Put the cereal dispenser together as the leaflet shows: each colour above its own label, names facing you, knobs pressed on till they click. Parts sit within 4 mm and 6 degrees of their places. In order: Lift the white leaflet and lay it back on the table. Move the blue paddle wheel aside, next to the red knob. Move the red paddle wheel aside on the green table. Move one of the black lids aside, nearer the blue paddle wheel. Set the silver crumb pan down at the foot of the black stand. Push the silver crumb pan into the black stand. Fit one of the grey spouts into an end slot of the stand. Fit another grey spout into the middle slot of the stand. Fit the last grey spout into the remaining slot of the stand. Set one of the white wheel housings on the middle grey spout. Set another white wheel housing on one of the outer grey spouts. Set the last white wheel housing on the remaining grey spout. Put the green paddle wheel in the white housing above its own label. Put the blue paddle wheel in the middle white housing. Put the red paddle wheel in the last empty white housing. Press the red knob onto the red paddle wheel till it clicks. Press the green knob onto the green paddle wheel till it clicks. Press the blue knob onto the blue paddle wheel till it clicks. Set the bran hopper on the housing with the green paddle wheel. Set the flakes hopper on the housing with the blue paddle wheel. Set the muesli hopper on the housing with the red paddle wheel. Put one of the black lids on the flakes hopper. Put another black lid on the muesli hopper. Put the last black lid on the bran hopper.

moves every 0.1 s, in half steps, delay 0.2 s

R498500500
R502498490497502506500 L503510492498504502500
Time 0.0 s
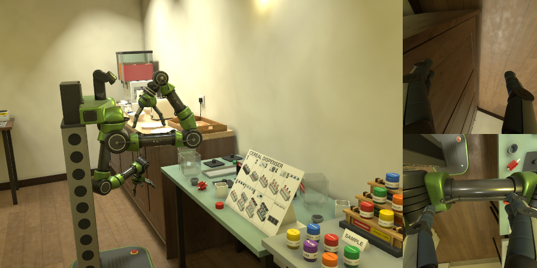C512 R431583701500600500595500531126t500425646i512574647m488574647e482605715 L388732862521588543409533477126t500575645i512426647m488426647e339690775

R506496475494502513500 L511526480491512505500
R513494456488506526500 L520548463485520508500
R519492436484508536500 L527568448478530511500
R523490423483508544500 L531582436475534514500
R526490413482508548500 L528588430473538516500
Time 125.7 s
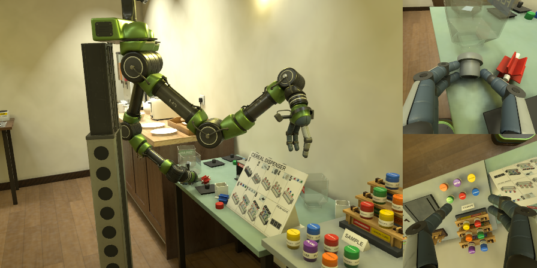C512 R579581548500600500479500598066t500458646i512541647m488541647e507572587 L476680754500551586600500501034t500527646i512474647m488476647e399596734

L500476500t500487496i500510497m500510497
L502448500500498500500t500479492i500516495m500516494
L516418499498494498500t500478491i500518494m500517494
L536400502498490496500t500478491i500520493m500518493
L571406511500486494500t500479492
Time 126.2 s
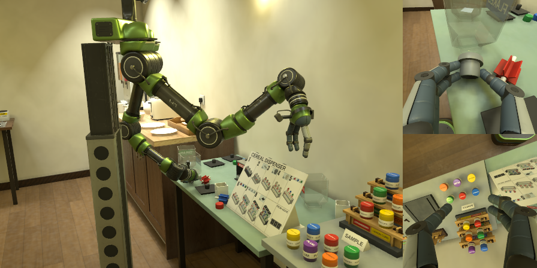C512 R579581548500600500479500598066t500458646i512541647m488541647e507572587 L477674754499551586600500502031t500524645i512474647m488477647e396595735

L598424526500486496500t500480493m500519493
L619452544502484496500
L626472564502486498500
L620492582502486498500
L609502597502486498500
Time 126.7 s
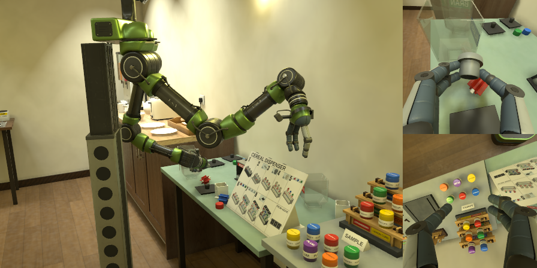C512 R579581548500600500479500598066t500458646i512541647m488541647e507572587 L497660760491552585599497512031t500523645i512474647m488477647e403599724

L592512612502488500500
L578518625502488502500
L563528632500488502500
L553538633500488502500
L538546614498490504500
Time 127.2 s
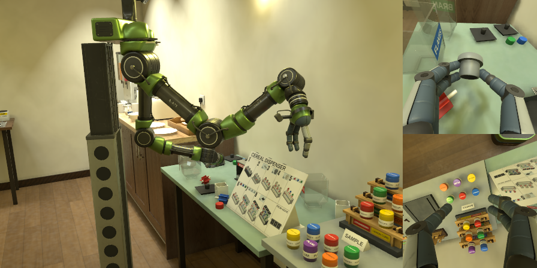C512 R579581548500600500479500598066t500458646i512541647m488541647e507572587 L514663782483551585598498521031t500523645i512474647m488477647e425603718

L526552586
L514552553496496502500
L506548526
L501534510
hold
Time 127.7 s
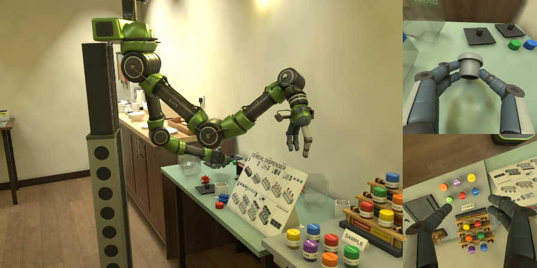C512 R579581548500600500479500598066t500458646i512541647m488541647e507572587 L519672796478551583597500525031t500523645i512474647m488477647e440603722

hold
hold
hold
L500514500504500500500
L502526500506500502500
L502534500506500502500
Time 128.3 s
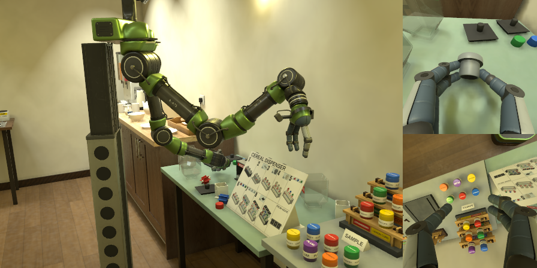C512 R579581548500600500479500598066t500458646i512541647m488541647e507572587 L519674796478552583597500525031t500523645i512474647m488477647e442603723

L500532500t500481493i500521492
hold
L498512500
hold
hold
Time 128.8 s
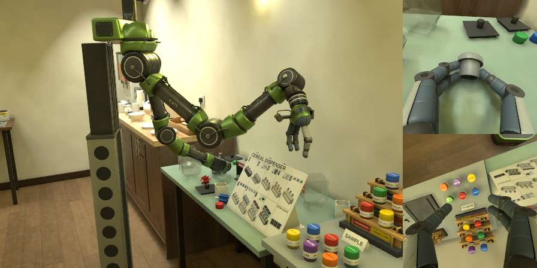C512 R579581548500600500479500598066t500458646i512541647m488541647e507572587 L519680796478549584597500525031t500524645i512474647m488477647e447602724

L498500500
hold
Lt500485496i500516495m500514496
Lt500495499i500506499m500505499
Lt500501500i500499500m500499500
Lt500502500i500498500m500498500
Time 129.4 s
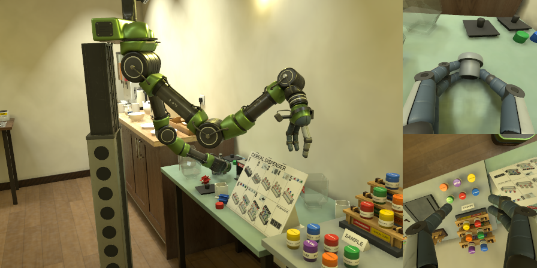C512 R579581548500600500479500598066t500458646i512541647m488541647e507572587 L519680796478549585597500525031t500524645i512474647m488477647e447602724

Lt500503500i500496500m500497500
Lt500504500i500495500m500496500
Lt500512500i500489499m500488499
hold
hold
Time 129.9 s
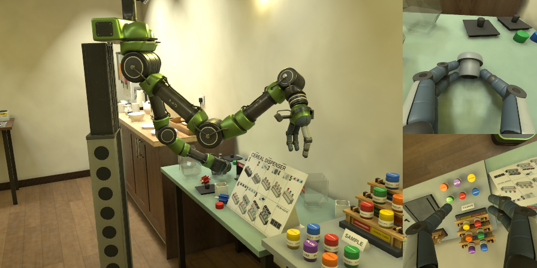C512 R579581548500600500479500598066t500458646i512541647m488541647e507572587 L519680796478549584597500525040t500529645i512470647m488472647e447602724

Lm500496500
R494500504t500501500i500499500m500499500 L498494500
R483510521498494500500t500505500i500496500m500497500 L498474500
R469522544498486502500t500501500i500499500m500499500 L498448500
R450538569496478504500 L500422500500496498500
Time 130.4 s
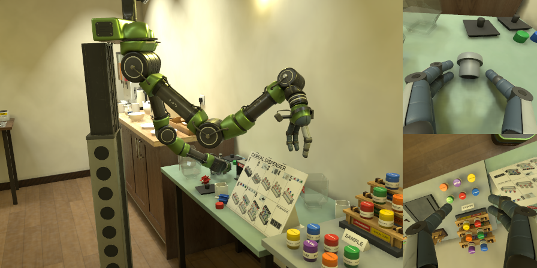C512 R579581548500600500479500598065t500458646i512541647m488541647e506573588 L519680796478549584597500525059t500538645i512462646m488462647e447602724

R436548588496474504500 L500406496498492494500
R426556599494470504500 L503402492491484487500
R423560603494468504500 L507406484485476479500
R421560605494468504500 L511410477480468475500
R421562607496466506500 L514412473478466473500
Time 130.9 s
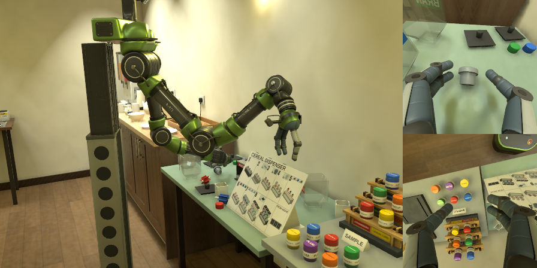C512 R569589562498600497465502594063t500459646i512540647m488540647e494586597 L519665795476552582595496530059t500538645i512462646m488462647e439603721

R421560607496466506500 L516414469476466472500
R421560605496466506500 L516414467474466472500
R421558603496468504500 L516414465474466472500
R421558603496468504500 L516414463474466472500
R419560604496466504500 L518414463474466472500
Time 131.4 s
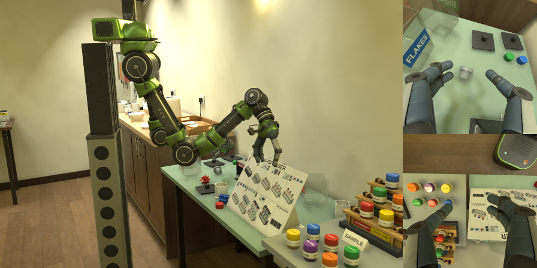C512 R555601582496600493445504583063t500459646i512540647m488540647e475597607 L522649789471568567585486551059t500538645i512462646m488462647e441603721

R419560606496466506500 L518414463472466472500
R419560606496466504500 L516416463472468474500
R421558605496466504500 L516416463472468474500
R421558605494466504500 L516416463472468474500
R423556605494466506500 L516414463472468474500
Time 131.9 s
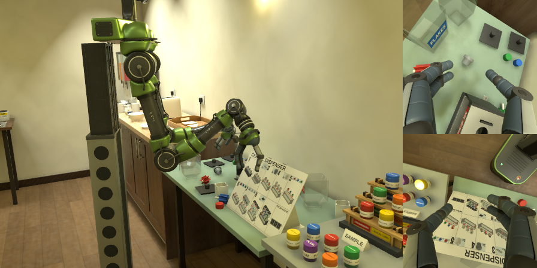C512 R540613602495599488428505569063t500459646i512540647m488540647e454602611 L526633782472584547568483571059t500538645i512462646m488462647e447602723

R423556609493466509500 L515414461472468472500
R425554611493468509500 L513414461472468472500
R427554613491468511500 L513416461472468472500
R433550613491470513500 L513414461472468472500
R442544600491474513500 L513416461470468474500
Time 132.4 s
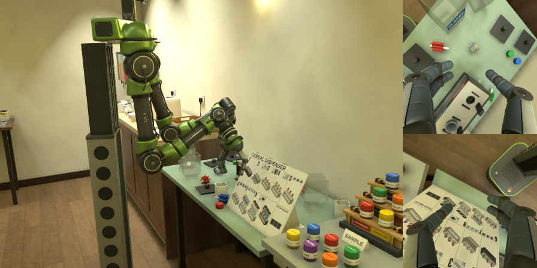C512 R525624623494598482414504551063t500459646i512540647m488540647e440603609 L529617774482595525548486587059t500538645i512462646m488462647e455600725

R453534583493480511500 L513416461470470474500
R470522554497486508500 L512426467474474478500
L508440471479478481500
R493504511 L505460482487486487500
L501478488
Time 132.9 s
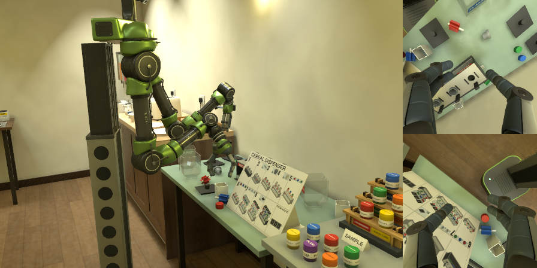C512 R516631640491596475407501537063t500459646i512540647m488540647e440603609 L532602767496600505528497596059t500538645i512462646m488462647e463597728

hold
hold
hold
hold
hold
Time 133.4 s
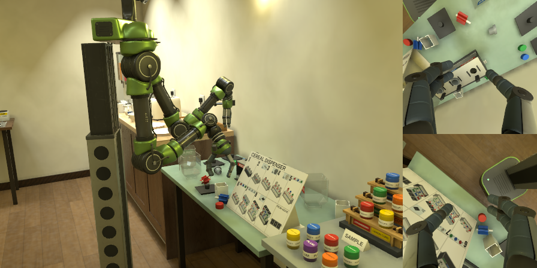C512 R515631641490596475407500536063t500459646i512540647m488540647e440603609 L533598765500600500524500597059t500538645i512462646m488462647e464597729

hold
L498498498
L498498496
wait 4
B501502503
B503508511
B507518524
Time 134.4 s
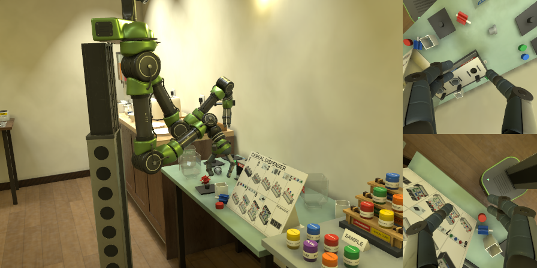C512 R515631642490596475407500536063t500459646i512540647m488540647e441603609 L533598765500600501523499597059t500538645i512462646m488462647e464597729

R498498504 B511529537
R498498510 B514539548
B516546558
B518553567
B519558574
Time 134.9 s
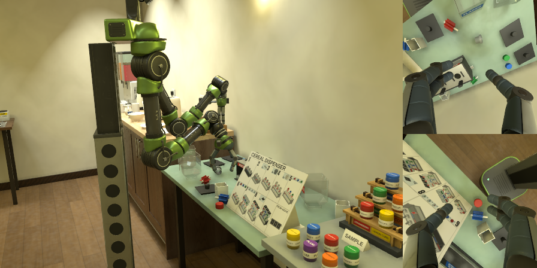C512 R521631671494596474403499523063t500459646i512540647m488540647e452603629 L522598796500600501510499599059t500538645i512462646m488462647e458597751

B520561579
B520563581
B521563581
B520562579
B519558575
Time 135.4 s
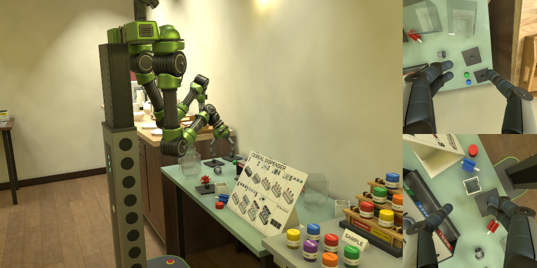C512 R520631732501596473400500495063t500459646i512540647m488540647e464603672 L486598852500600500482500598059t500538645i512462646m488462647e437597792

B518553568
B516546560
B514538550
B511530539
B508520526
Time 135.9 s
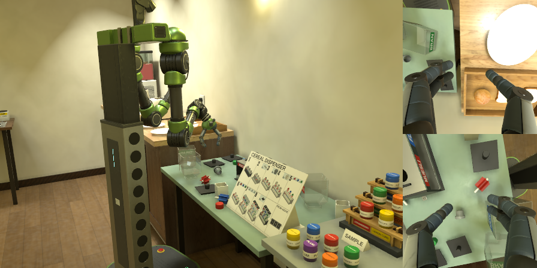C512 R504631785508596474404500471063t500459646i512540647m488540647e466603710 L442599893500600500459500591059t500538645i512462646m488462647e412597820

B503510514
hold
hold
hold
hold
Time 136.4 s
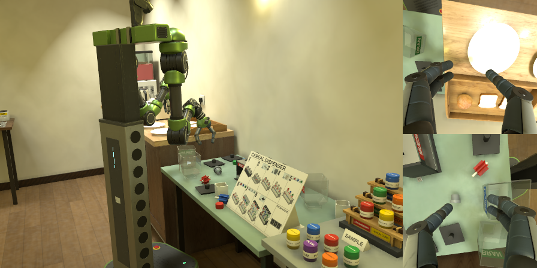C512 R501631791508596475406500467063t500459646i512540647m488540647e465603718 L435598897500600500455500589059t500538645i512462646m488462647e406597825

hold
hold
hold
hold
hold
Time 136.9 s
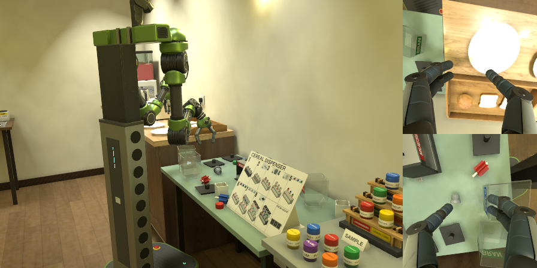C512 R501631792508596475406500467063t500459646i512540647m488540647e465603719 L435599898500600500455500589059t500538645i512462646m488462647e406597825

hold
hold
hold
R510518500501498498500
R524542501502498494500
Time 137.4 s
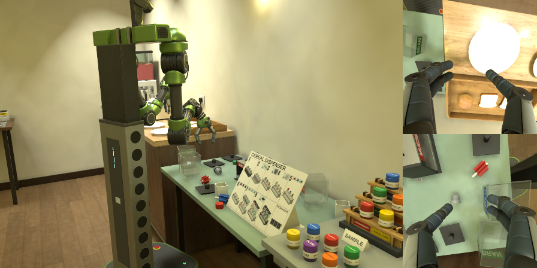C512 R501631791508596475406500467063t500459646i512540647m488540647e465603718 L435598897500600500455500589059t500538645i512462646m488462647e406597825

R541570505500498490500
R553590512498500489500
R559600524490502490500
R558604536482506491500
R551598545470510493500
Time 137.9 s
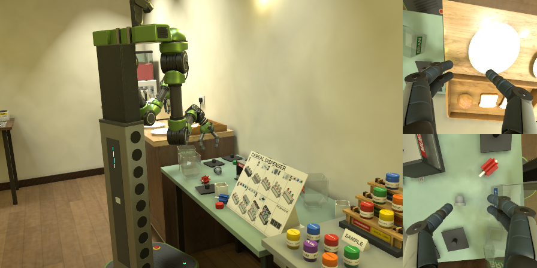C512 R508644793513596473406504467063t500459646i512540647m488540647e465603719 L435598897500600500455500589059t500538645i512462646m488462647e406597825

R541588548466514495500
R529570541468512496500
R519558529474510498500
R509548514
R504542505493504500500
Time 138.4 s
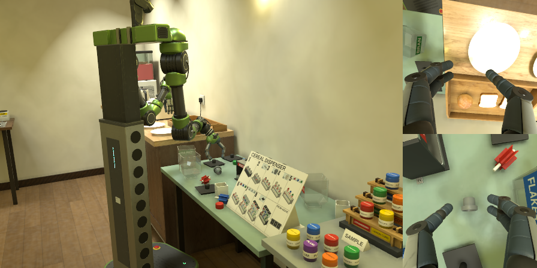C512 R516660801513588454404501473063t500459646i512540647m488540647e470601739 L435598898500600500455500589059t500538645i512462646m488462647e406597825

R500528500
hold
hold
hold
R501500498
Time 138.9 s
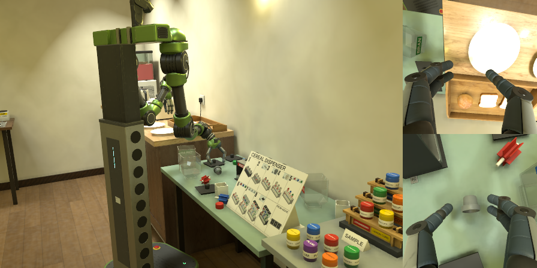C512 R517666802513586451403500475063t500459646i512540647m488540647e471600743 L435598897500600500455500589059t500538645i512462646m488462647e406597825

hold
R500504497
R498524499
R498548499500498500500
R498564499
R498566499t500504500i500496500m500496500
R500550497t500505500i500495500m500495500
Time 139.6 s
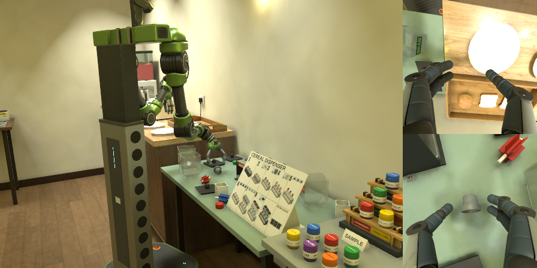C512 R517671802513586450403500474063t500459646i512540647m488540647e472599745 L435598897500600500455500589059t500538645i512462646m488462647e406597825

R500532497t500505500i500495500m500495500
Rt500505500i500495500m500495500
R500506497t500505500i500495500m500495500
Rt500505500i500495500m500495500
Rt500505500i500495500m500495500
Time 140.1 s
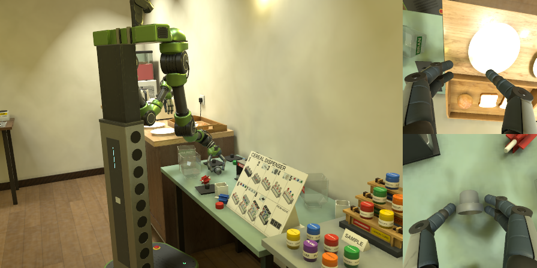C512 R517678802513586451403500474050t500466646i512533647m488533647e472599747 L435598897500600500455500589059t500538645i512462646m488462647e406597825

Rt500501500i500495500m500499500
Ri500495500
R498496499t500499500i500495500
R500474497503500500500i500495500
R500450497510500500500i500495500
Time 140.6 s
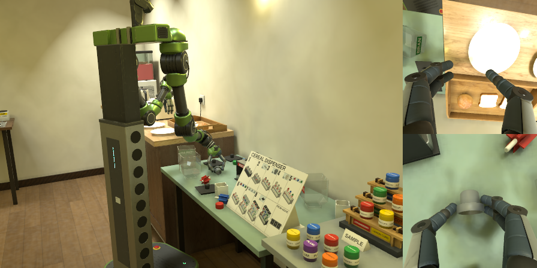C512 R517678802513586451403500474044t500468646i512526647m488532647e472599747 L435598897500600500455500589059t500538645i512462646m488462647e406597825

R500442493522502501500i500495500
R500448487536504502500i500495500
R500464483545506503500t500505499i500497499m500497499
R500474483550508503500t500514497i500492497m500490498
R502482484550510503500t500522494i500486495m500484497
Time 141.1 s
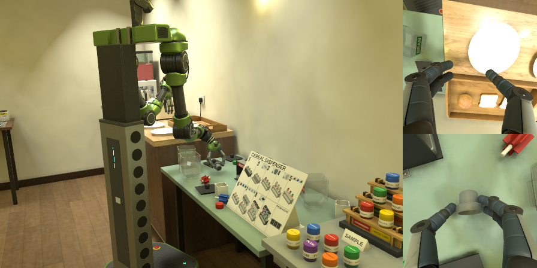C512 R517670801512593464403503476043t500467646i512522647m488531647e470602735 L435598897500600500455500589059t500538645i512462646m488462647e406597825

R501488486552510501500t500522493i500483494m500483496
R501492486552510501500t500522493i500482494m500482495
R500494487550510503500m500481495
R501496488552510504500
R502498491550512503500
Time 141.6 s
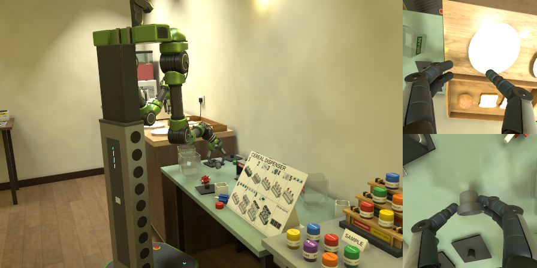C512 R517668800509600497402509484039t500470645i512522647m488531647e465603718 L435598897500600500455500589059t500538645i512462646m488462647e406597825

R502502491552512504500
R502504491549512504500
R500506490551512505500
R500506493551512505500
R499508492551512505500
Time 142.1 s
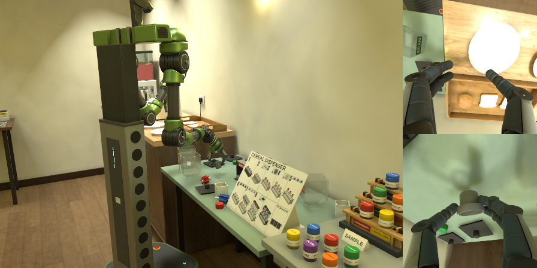C512 R518668799507595529401509495038t500470645i512522647m488531647e458602705 L435598897500600500455500589059t500538645i512462646m488462647e406597825

R500510493551512505500
R502516491550512507500
R502520491548512509500
R500520493544510508500
R498520493537508507500
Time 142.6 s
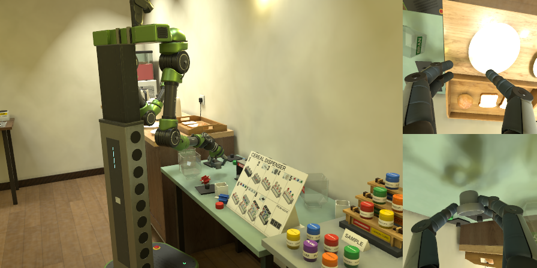C512 R518671799507581558400505506038t500470645i512522647m488531647e452600698 L435598897500600500455500589059t500538645i512462646m488462647e406597825

R498512496524504505500
hold
R498502499
hold
hold
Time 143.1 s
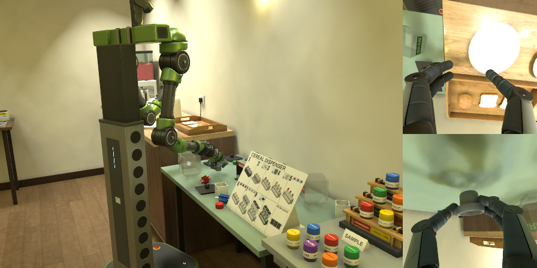C512 R518673798507571570400500509038t500470645i512522647m488531647e449599697 L435598897500600500455500589059t500538645i512462646m488462647e406597825

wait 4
R500498500
hold
hold
R501514498498500503500
R503528500497500508500
R503534500
R501532498496500505500
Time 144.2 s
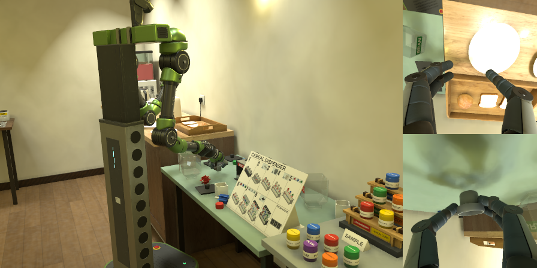C512 R518675799505572569400498510038t500470645i512522647m488531647e449600698 L435598897500600500455500589059t500538645i512462646m488462647e406597825

R501522498
hold
hold
hold
Rt500520494
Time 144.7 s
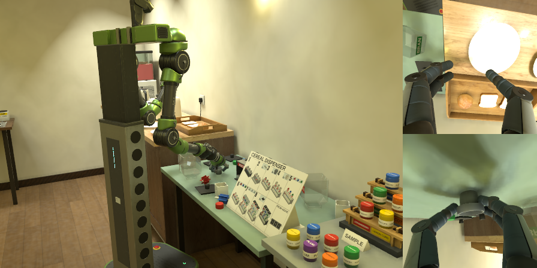C512 R519679799504573569401497510038t500470645i512522647m488531647e451600700 L435598897500600500455500589059t500538645i512462646m488462647e406597825

R498500499
Rt500515496i500486495m500485496
Rt500503499i500498499m500496499
Rt500497501i500504501m500502501
Rt500496501i500505501m500504501
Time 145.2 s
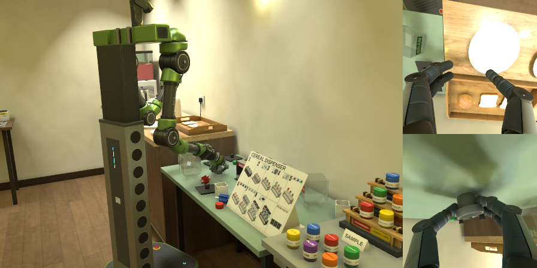C512 R518679799504573568401497510035t500472644i512519646m488529646e451600700 L435598897500600500455500589059t500538645i512462646m488462647e406597825

Rt500495500i500506500m500505500
Rt500495500i500506500m500505499
Rt500491500i500515500m500507499
Rm500504500
hold
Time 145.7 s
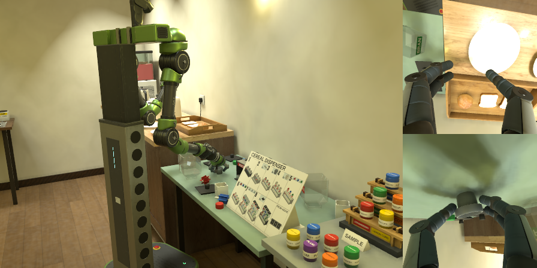C512 R518679799504573568401497510050t500465645i512528646m488536646e451600700 L435598897500600500455500589059t500538645i512462646m488462647e406597825

hold
R498496499t500501500
R498478499
R500456500
R510436507495506504500
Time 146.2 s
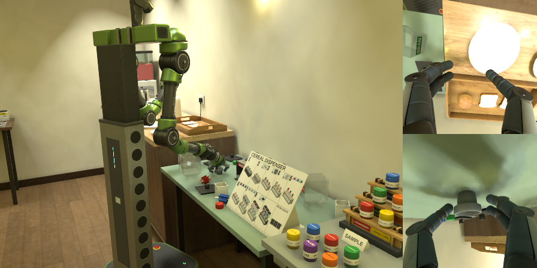C512 R518678799504573568401497510060t500461645i512538646m488538647e451600700 L435598897500600500455500589059t500538645i512462646m488462647e406597825

R521428518488512506500
R537436535480518510500
R550450547476520512500
R562466558472522514500
R570480564469524515500i500499500
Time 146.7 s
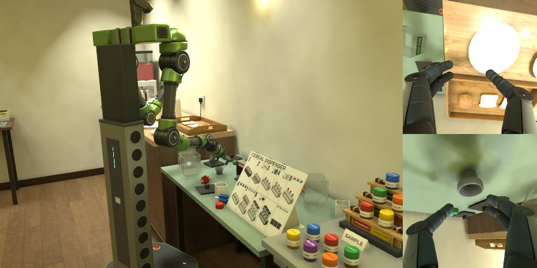C512 R523667802506578562402494518060t500461645i512538646m488538647e454601703 L435598897500600500455500589059t500538645i512462646m488462647e406597825

R573490566468524513500t500506500i500496500m500496500
R572496564466524512500t500501500i500499500m500499500
R561498555470520510500t500508499i500494499m500494499
R549498544477516508500t500498500i500501500m500500499
R531498528m500501500
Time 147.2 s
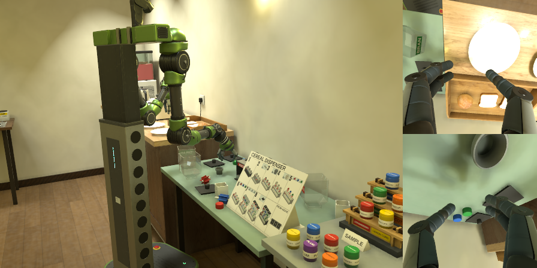C512 R537665814507590544406491534054t500464645i512535646m488536647e469603724 L435598897500600500455500589059t500538645i512462646m488462647e406597825

R516498515493506502500t500496501
hold
hold
R500500497
hold
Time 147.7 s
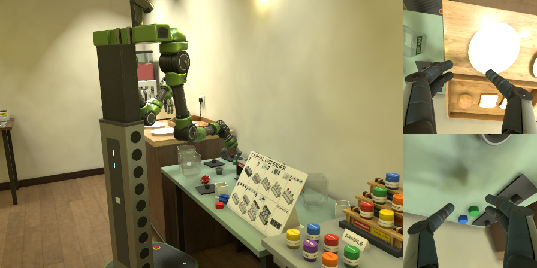C512 R541665818507592538408491539057t500462646i512536646m488537647e474602732 L435598897500600500455500589059t500538645i512462646m488462647e406597825

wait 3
R500500497
hold
hold
B499504500
B497515499
B495531498
R493496502498500499500 B492544497
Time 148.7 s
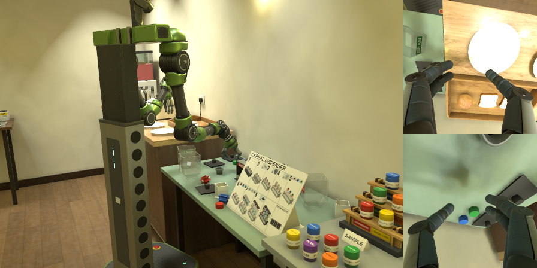C512 R540666818506592538408491539057t500462646i512536646m488537647e472602733 L435598897500600501455499589059t500538645i512462646m488462647e404597826

B491550497
B491549497
B493540497
B495525498
R509502491
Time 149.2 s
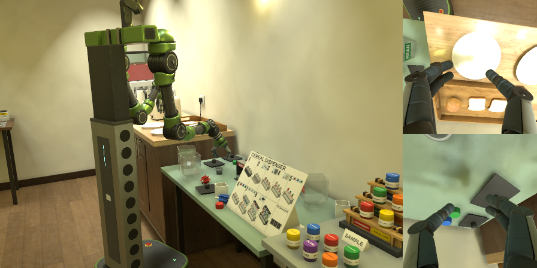C512 R521665831507593537409492540057t500462646i512536646m488537647e452602746 L415599911500600500456500590059t500538645i512462646m488462647e385597840

hold
hold
hold
hold
hold
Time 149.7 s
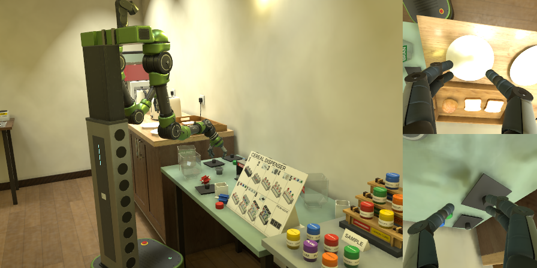C512 R520666831507593537409490540057t500462646i512536646m488537647e451602747 L416598912499600501457499590059t500538645i512462646m488462647e384597841

hold
hold
hold
hold
hold
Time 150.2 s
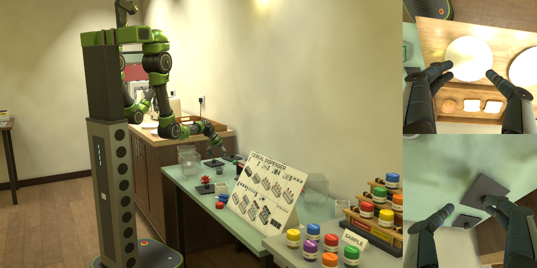C512 R518666832507593537409491540057t500462646i512536646m488537647e451602747 L413598913500600500456500590059t500538645i512462646m488462647e384597841

hold
hold
R499490477495502504500
R503484455488506506500
R505472425479510509500
